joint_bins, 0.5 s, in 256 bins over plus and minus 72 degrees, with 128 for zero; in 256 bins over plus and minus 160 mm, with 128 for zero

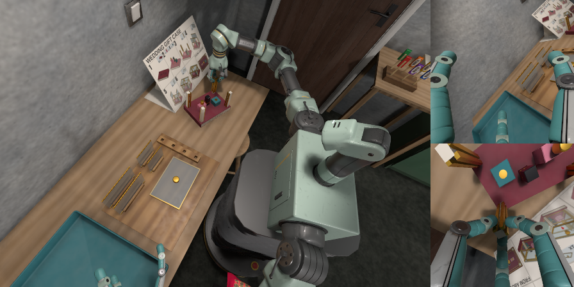R joints 80 75 -68 90 -140 129 153, 431 -530 133, -2 -1 -100, 100 -9 -1, 18, tips 0 -17 147, 12 7 146, -17 10 147. L joints 19 46 32 119 -103 87 -142, 458 337 322, 68 -73 -7, -73 -68 -10, 142, tips 0 82 147, 71 -41 147, -71 -41 147. Torso joints 280. Camera 332 302 928, 1 -50 -86, -96 -24 13

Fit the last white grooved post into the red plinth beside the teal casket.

128 128 128 128 128 128 128 55 128 124 128 134 131 128 126 130 128 128 128 128 128 128 128 128 255 128 128 128 128 128 128 128 128 128 128
